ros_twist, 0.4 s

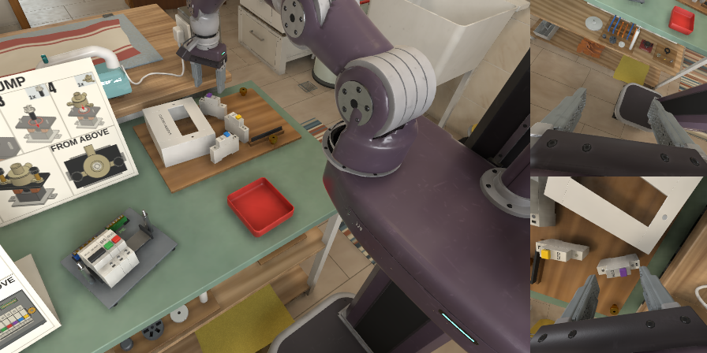R 56 -730 928, 1 1 -100, 55 -83 -1, 62. L 314 207 1030, 9 -63 -77, -98 -20 6, 94. Base. Camera 430 30 1489, -41 -52 -75, -82 57 5

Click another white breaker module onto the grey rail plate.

right_twist: {linear: {x: 0.003, y: -0.001, z: -0.012}, angular: {x: 0.00, y: 0.00, z: 0.00}}
right_gripper: {position: 0.062}
left_twist: {linear: {x: 0.000, y: 0.000, z: 0.000}, angular: {x: 0.00, y: 0.00, z: 0.00}}
left_gripper: {position: 0.094}
cmd_vel: {linear: {x: 0.000, y: 0.000}, angular: {z: 0.000}}
